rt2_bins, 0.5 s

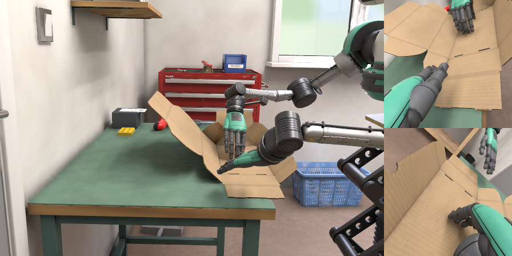R 526 -20 794, 2 2 -100, -2 100 2, 96, tips 15 -13 122, 21 106 124, 5 106 124, -13 107 122, -28 105 102. L 508 357 812, -5 -17 -98, -56 82 -11, 30, tips 56 -104 74, 27 -143 97, 4 -153 102, -17 -145 97, -40 -123 85. Base. Camera 624 1189 1152, 5 -97 -22, -100 -6 2

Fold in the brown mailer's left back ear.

0 128 128 128 128 128 128 0 128 129 128 128 128 128 127 128 128 128 128 128 128 128 128 192 98 107 122 138 130 177 128 128 128 128 128 128 128 128 128 128 128 128 128 128 128 128 128 128
